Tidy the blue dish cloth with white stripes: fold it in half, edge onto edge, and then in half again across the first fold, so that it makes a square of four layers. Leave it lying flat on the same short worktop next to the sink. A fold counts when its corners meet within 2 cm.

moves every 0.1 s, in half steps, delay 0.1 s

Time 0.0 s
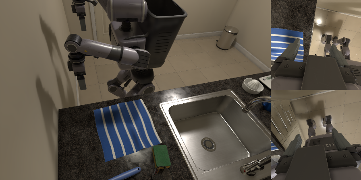C547 R429628498500600499473501596094e446599564 L444652399501600500472500596094e513615405

hold
R500496500 L500496500
R500484500e500484500 L500484500e500484500
R500468500e500466500 L500468500e500466500
R500454500e500456500 L500454500e500456500
R500446500e501456496 L500446500e497452503
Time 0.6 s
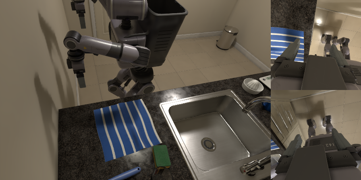C547 R429623498500600499473501596094e446595564 L444647399501600500472500596094e513612405

R500448500e501458496 L500448500e499454504
R500458500e501458498 L500456500e500458500
R500460500e500458500 L500460500e500460500
R500460500e500458500 L500460500e500458500
R500460500e500458500 L500460500e500460500
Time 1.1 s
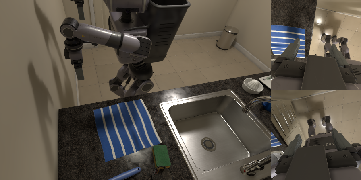C547 R429610498500600499473501596094e446584563 L444634399501600500472500596094e513600406

R500462500e499460502 L500462500e501460498
R500468500e496458505 L500468500e503462497
R500482500e496468505 L500482500e503474497
hold
hold
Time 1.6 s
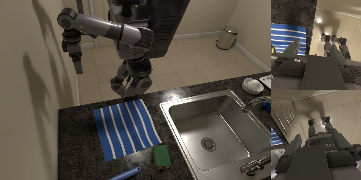C547 R429603498500600499473501596094e446573564 L444627399501600500472500596094e513590405

L500500500
hold
L500498500500500500460
L508502494500498500460
L523506486500494500460
L554512469500488500500
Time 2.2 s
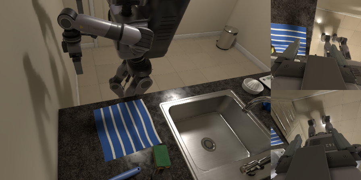C547 R429603498500600499473501596094e446573564 L444627399501600500472500596094e514590405

L586520448500482500500e577536483
L604528437500478500500e594530494
L608532438500476500500e597518512
L606536439499476497500e592504527
L608540438499474497460e585510529
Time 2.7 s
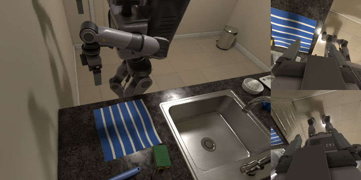C547 R429603498500600499473501596094e446573564 L466633386500600501457499590074e534598403

L609542436500474500474e578522525
L609542436500474500500e570526524
L606544437499474497500e560520528
L606546439499476497500e552514529
L606548437498476499500
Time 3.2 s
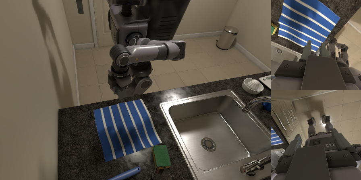C547 R429603498500600499473501596094e446573564 L494644370500600501437499578028e553603409

L606550437498474499500
L604554439500474500500
L601556442501476498500
L600558444499476497500
L598564443498476499500
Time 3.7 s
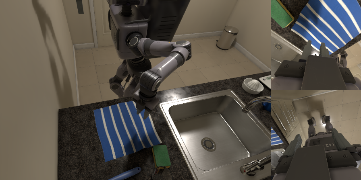C547 R429603498500600499473501596094e446573564 L521659355500600501422499562028e562608414

L585566450498476499500
L570566457498480499500
L547556471498484499500
L526542485500490500500
L510524495500494500500
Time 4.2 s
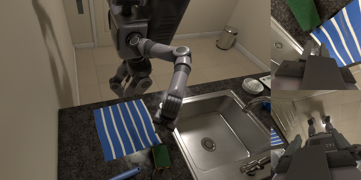C547 R429603498500600499473501596094e446573564 L542676343499600500411500546028e564615412

hold
hold
hold
L500500500
L498506499
L494524498
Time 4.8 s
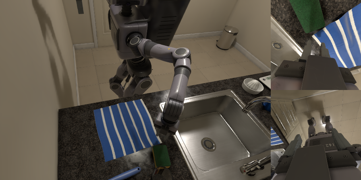C547 R429603498500600499473501596094e446573564 L543679342499600500410500544028e564616412

L490540499
L490548499
L492546499
L494538498
L498528499
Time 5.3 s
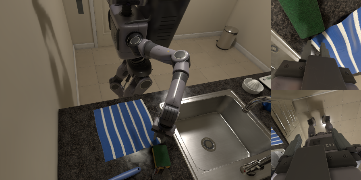C547 R429603498500600499473501596094e446573564 L541688342500600500410500544028e563619410

L500516500
L500510500
hold
L500508500
hold
hold
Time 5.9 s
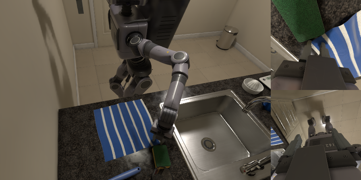C547 R429603499500600499473501596094e446573564 L541691342500600499410500544028e563620409

hold
L500506500500500500490
L497506501500500500490
L495506503502500501490
L492506504
L492506504502500501491
L492506504
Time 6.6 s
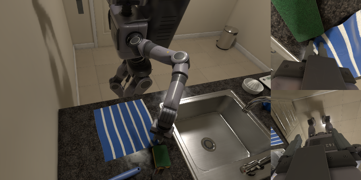C547 R429603499500600499473501596094e446573564 L540691342500600500410500543018e563620409

L492506504500502500491
L492506504500502500492
L493508502502500501495
L493506502
hold
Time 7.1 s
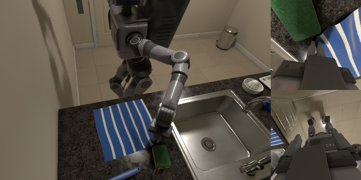C547 R429603499500600499473501596094e446573564 L539691343500600500410500544009e563620409

hold
hold
hold
L491498508500504500490
L482486515500508500500
L469468530500516500500
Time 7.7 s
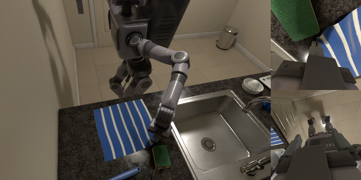C547 R429603498500600499473501596094e446573564 L538691344500600500410500545003e563619410

L456456545500524500500
L445460554500526500500
L440470556500526500500
L437480558502526501500
L437486560502526501500
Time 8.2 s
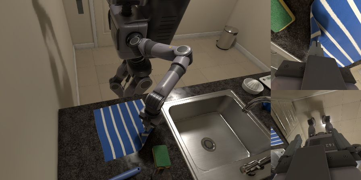C547 R429603498500600499473501596094e446573564 L526682355500600499421501561002e566614415

L438494562502526501500
L439502560500526500500
L443510553500524500500
L449514547502520501500
L461512536502512501500
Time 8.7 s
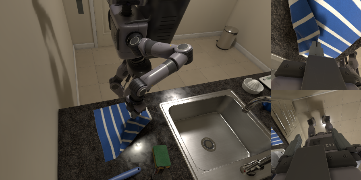C547 R429603498500600499473501596094e446573564 L509681371500600499438501578002e565613415

L473512525500506500500
L479516520500504500500
L482520517
L488522513
L491520510500502500500
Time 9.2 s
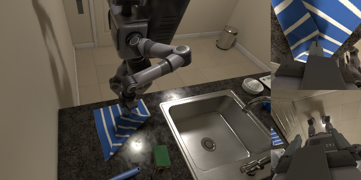C547 R429603498500600499473501596094e446573564 L502686378500600500443500582002e563613412

L494516504
L498512499
hold
hold
hold
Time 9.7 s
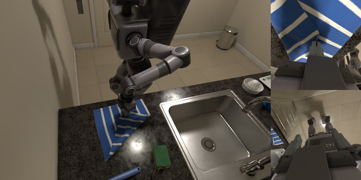C547 R429603498500600499473501596094e446573564 L500689379500600500444500583002e562614411

L499498502500500500534
hold
L499498504
L496494505
L495488509
L494480511
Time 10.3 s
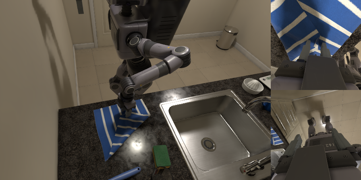C547 R429603498500600499473501596094e446573564 L500689380500600500444500583037e562614411

L495468509
L494460504500500500492e507502504
L496460494
L494464479499502502500
L484460445498512506500
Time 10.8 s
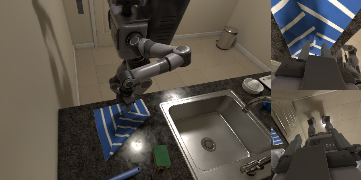C547 R429603498500600499473501596094e446573564 L499680381500600500444500583036e563614412

L475456408497522510500
L468464389496528511500
L468476385494532513500
L467486380494534513500
L468494378493534515500
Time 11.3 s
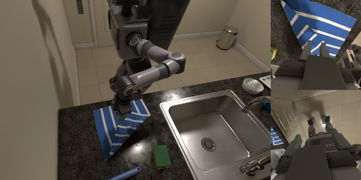C547 R429603498500600499473501596094e446573564 L492671358491600499461498592028e554619403

L467504387494532513500
L469508393492530512500
L474518410493526510500
L480528426493522508500
L482534440496518507500
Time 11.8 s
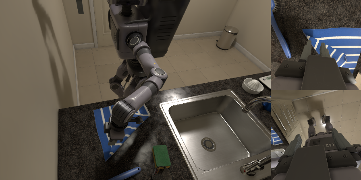C547 R429603498500600499473501596094e446573564 L484672330479598500489498599028e531634391

L485534462496514505500
L490528480497510503500
L499516489
hold
L501500498498500499500
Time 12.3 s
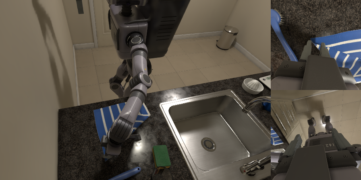C547 R429603498500600499473501596094e446573564 L481679321474596501501499600028e515639389

hold
hold
L498502499
L491520501500494500500
L482538503500488500500
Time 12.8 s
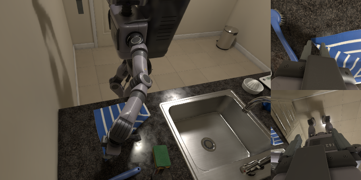C547 R429603498500600499473501596094e446573564 L481679321474597500501500600028e516639389

L482546505500486500500
L482544503500486500500
L487536502
L489530501
L494520500
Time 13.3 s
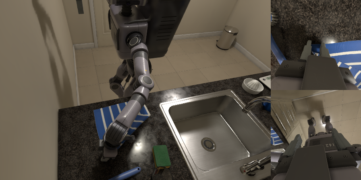C547 R429603498500600499473501596094e446573564 L477690322474597497490500599028e519643389

L496514501500500500500
hold
L498512499
L498510499
hold
L498508499
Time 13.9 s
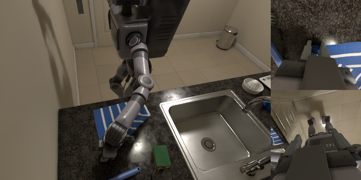C547 R429603499500600499473501596094e446573564 L476691322474596497490500599028e519643389

L498508499500500500490
L497508501500500500490
L496508505500500500490
L498508506
L498508506
L500508506501502498491
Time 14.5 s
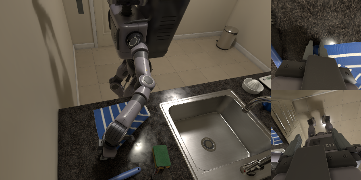C547 R429603499500600499473501596094e446573564 L476691323474596497489500599018e521643389

L500508506501502498491
L500508506501500498495
L498508506
L498508506
hold
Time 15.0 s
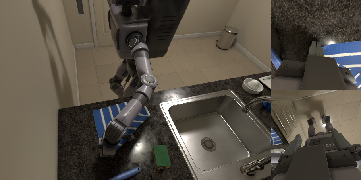C547 R429603499500600499473501596094e446573564 L476691324474597496490501599003e524642390

hold
hold
L498498506502498501500
L496484513504496501500
L492458525504490501500
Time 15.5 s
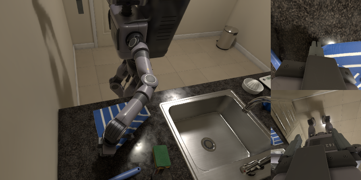C547 R429603498500600499473501596094e446573564 L476691325474597497489500599003e525641390

L488436538504486499500
L485434552504484493500
L481442559506484489500
L479452565506484487500
L477462570506482487500
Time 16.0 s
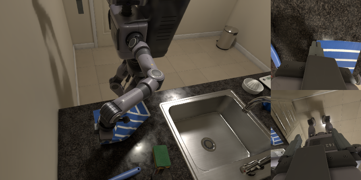C547 R429603498500600499473501596094e446573564 L472677336479598497477498597003e531633391

L476476576506482487500
L474490580506484487500
L472506579504484487500
L473520577504482487500
L476528568504484487500
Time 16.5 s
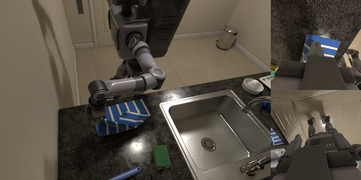C547 R429603498500600499473501596094e446573564 L465672356491600498462498592003e532632391

L482532557504486489500
L486526537502490492500
L493518523
L497508510501498498500
hold
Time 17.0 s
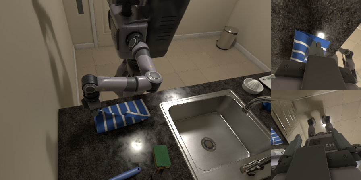C547 R429603498500600499473501596094e446573564 L461678369500600500452500588002e529636390

hold
hold
L493506510
L487514521502502501500
L484526524
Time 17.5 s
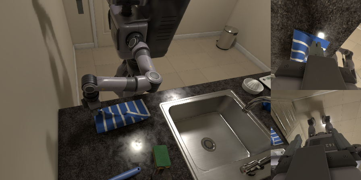C547 R429603498500600499473501596094e446573564 L460679370500600500451500587002e528637390

L487532521500502500500
L491536516
L494534511
L496528505
L500518500
